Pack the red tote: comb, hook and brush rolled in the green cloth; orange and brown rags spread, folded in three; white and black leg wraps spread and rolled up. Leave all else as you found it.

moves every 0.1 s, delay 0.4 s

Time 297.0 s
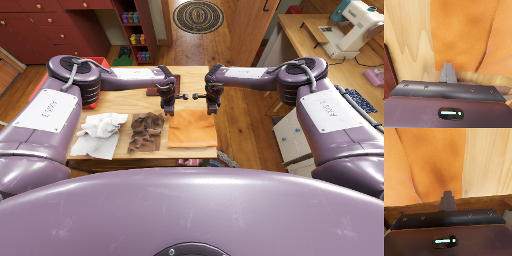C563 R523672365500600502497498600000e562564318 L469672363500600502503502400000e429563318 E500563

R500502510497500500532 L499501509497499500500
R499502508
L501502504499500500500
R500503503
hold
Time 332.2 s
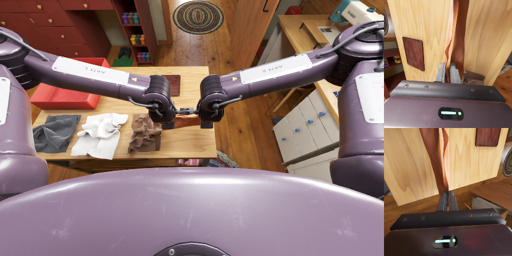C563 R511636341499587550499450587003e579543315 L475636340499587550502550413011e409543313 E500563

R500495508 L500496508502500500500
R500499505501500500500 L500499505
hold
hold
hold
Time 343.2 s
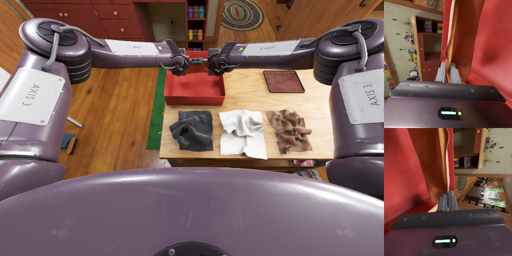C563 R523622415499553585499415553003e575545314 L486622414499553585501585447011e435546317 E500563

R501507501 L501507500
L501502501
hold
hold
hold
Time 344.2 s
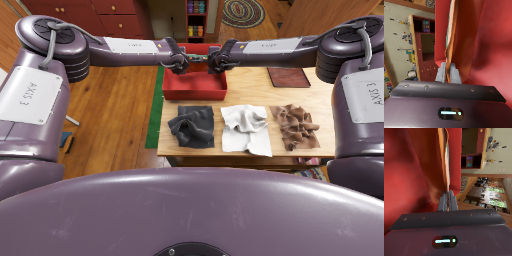C563 R523620415499553585499415553003e575544313 L486620414499553585501585447011e435545316 E500563

R501505513503500500500 L501505514503500500500
R501505514 L501505515503500500500
R501505514502500500500 L500505514503500501500
R501505514503500501500 L501504514
R501506513503500500500 L501505514502500500500
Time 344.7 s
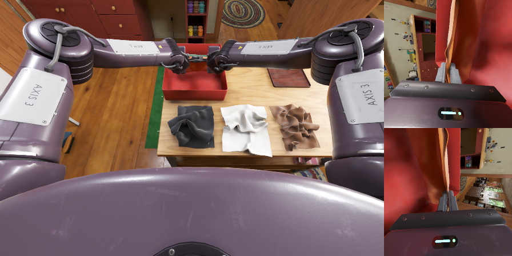C563 R523621419499551586499414551003e573546314 L486621418499551586501586449011e437547317 E500563

R501504514503500500500e489513502 L501505514503500500500e499510500
R501505514503500500500e489515501 L500504514503500500500e499513499
R500505514e488513501 L500505515503500500500
R500505514502500500500e485511501 L500505515503500500500
R501505514503500501500 L501505514
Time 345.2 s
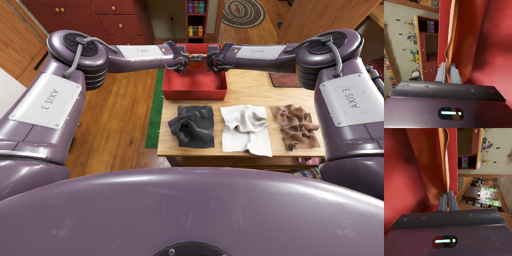C563 R523623426499546589499411546003e569551315 L486623426499546589501589454011e441552317 E500563

R501504513503500500500 L501504514502500501500
R501504510502500500500 L501503511503500500500
R501503508 L501504508502500500500
R501503504501500500500 L501502505
hold
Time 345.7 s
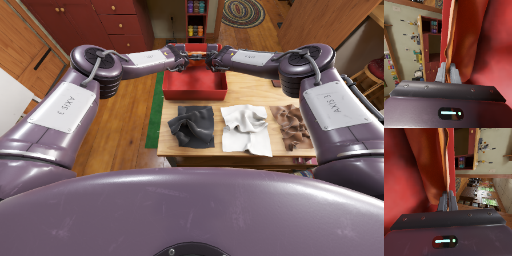C563 R522625433499542591499409542003e563558315 L485624433499542591500591458011e447559316 E500563

R501501501
R501502501 L501503501
R501506498498500500500 L501507499498500500500e490502500
R501511495496500500500 L501511496496500500500e488502500
R502512493495501500500 L501512494495500500500
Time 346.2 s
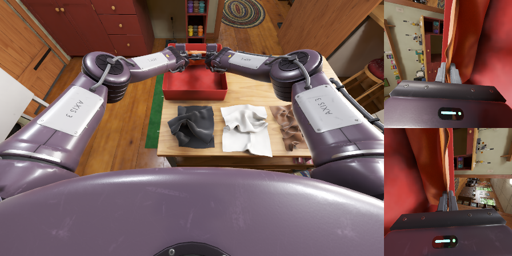C563 R522625435499541591499409541003e561560315 L485625435499541591500591459011e449561316 E500563

R502512493495501500500 L501511494495500500500
R501511493496500500500 L501512494495500500500
R501512493496500500500 L501512494496500500500
R501512493495500500500 L501512494496500500500
R501512493495500500500 L501512494495500500500
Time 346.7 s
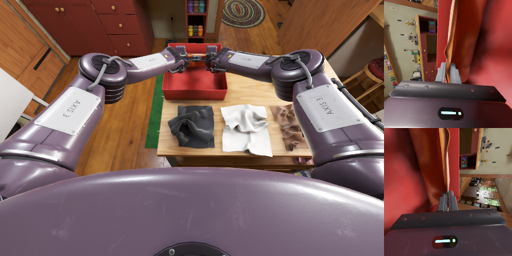C563 R523629432499547588499412547003e562560315 L485629432499547588500588453011e447562316 E500563

R501512493495500500500 L501512493495500500500
R501511492495500500500 L501511492495500500500
R502510492495500500500 L502510493495500500500
R502509492495500500500 L502510493494500500500
R501510492494500500500 L502511492494500500500
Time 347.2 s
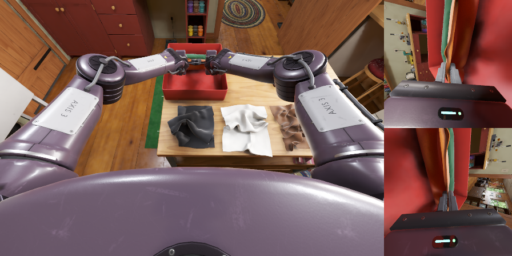C563 R522635428499554584499416554003e563560315 L485634427499554584500584446011e446562316 E500563

R501510492494500500500 L501510492495500500500
R501511492495500500500e496496500 L501510492495500500500
R501510492495500500500 L500510493495500500500
R500510492495500500500 L501510493495500500500
R501509492495500500500 L501510493495499500500
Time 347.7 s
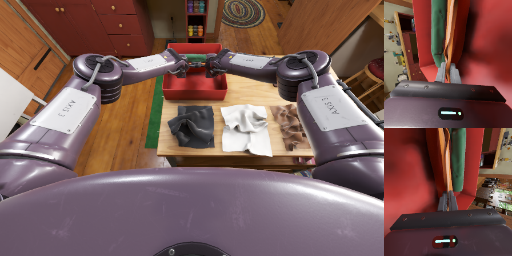C563 R523639423499562578499422562003e564560315 L486639422500562579500579438011e444562316 E500563

R502507495 L501507496
hold
R501502501499500500500
hold
hold
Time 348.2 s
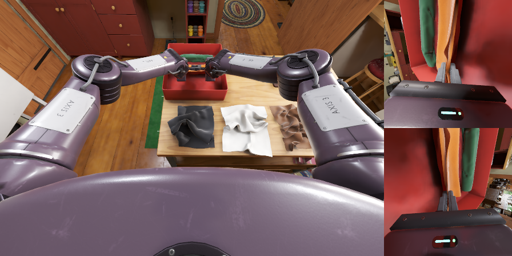C563 R523643419499568573499427568003e564559315 L485643418499568573501573432011e444562316 E500563

hold
R501504496495500500500 L502504497495500500500
R501506492491500500533 L502506493491500500525
R501505495 L501504495493500500500
R501503499498500500500
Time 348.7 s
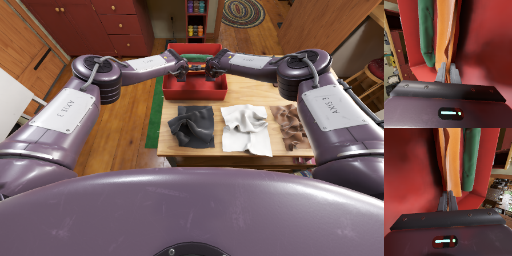C563 R523644418499569572499428569003e564559315 L485643418499569573501573431011e444562316 E500563

L501502501
hold
hold
hold
hold
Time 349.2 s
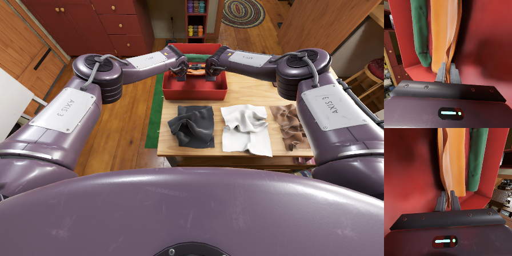C563 R523645416499574567499433574026e563559315 L485644416499574567501567426026e445562316 E500563

R501502500499500500500 L501502501
R501500495498500500500 L501500496498500500500
R501498490497500500503 L501498491497500500500
R501496488497500500500 L501496489497500501500
R501496488497500500500 L502496489496500501503
R501497488496500501500 L501497489496500500500
R502498488496500500500 L501498489496500500504
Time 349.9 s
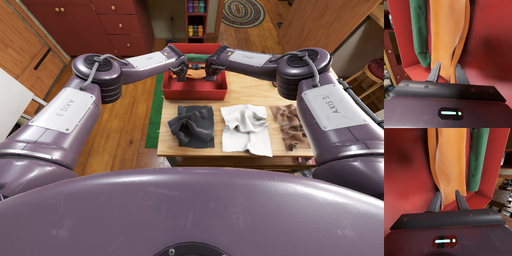C563 R523644414500576565499435576036e565557315 L486644414499575566501566425036e443561316 E500563

R501497488496500500500 L501497488496500500500
R501495488496500500500 L501494488497500500500e486489500
R502486488496500500500 L501486488497500500500e485483500
R502476488496500500503 L501476489496500500500
R504472487496500500500e506478499 L500472487496500500500
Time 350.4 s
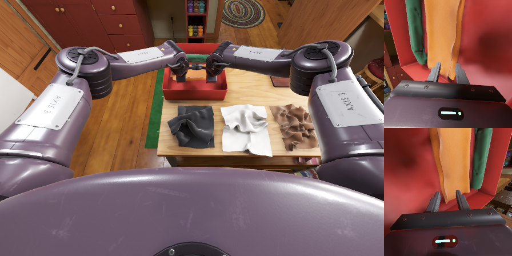C563 R523641407499580561499439580039e570553315 L486641407499580561501561420038e439557316 E500563

R504474484496500500500e507477497 L499474485496500500500
R505476482496500500500e509480496 L497476482496500500500
R506477481496500500500 L497477480496500500503
R507479478496500500500 L497479478496500500500
R508481476496500500500 L495481476496500500500
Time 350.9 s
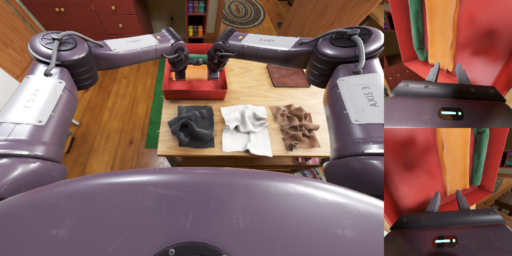C563 R524630400499584555499445584039e576544313 L485630399499583556501556417040e432548316 E500563

R510484474496500500500 L494483474496500500500
R510486473496500500500 L493486473495500500500
R511489472496500500500 L493489472495500500500
R511492472496500500503 L492491471496500500500e477490490
R512493471496500500500 L492494470496500500500e479485489
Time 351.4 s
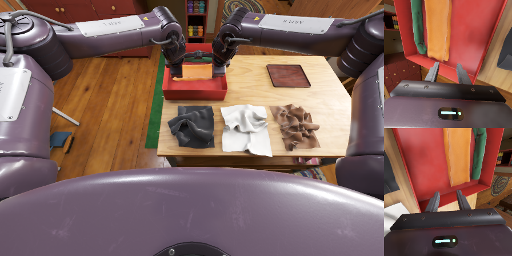C563 R527617387499587549499451587042e586536309 L482617387500587550501550413043e423540314 E500563

R512496472496500500500 L492496472496500501500e481486489
R508498484 L496499483e486492492
R503501496 L499501496
L501502502
hold
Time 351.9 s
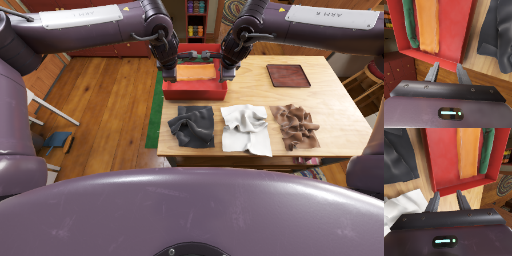C563 R532611371499590543499457590045e596533303 L477611370500590544501544410043e414534310 E500563

hold
hold
hold
hold
R501501501 L501500502
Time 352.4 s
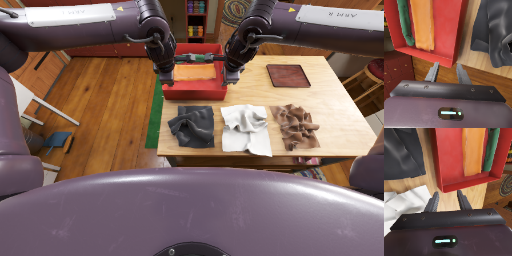C563 R533611368499591542499458591045e597533302 L476611367499591542501542409043e414533309 E500563

R501497501e494491503 L501497502e493496496
R501492501e494486503 L501492501e493490496
R501487501e494483503 L501487501e493485497
R501483501e494480503 L501483501e493482497
R502479501e495478503 L502479501e492480496
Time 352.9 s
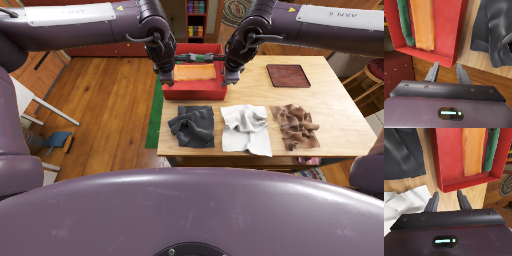C563 R533610368499591542499458591045e597532302 L476610367499591542501542409043e414533309 E500563

R502477501e495476503 L502477501e492479496
R501478501e494476503 L501478501e492478496
R501481501e494478503 L501481502e492480496
R501482501e494479503 L501482502e492481496
R501483501e494480503 L501482501e492482497
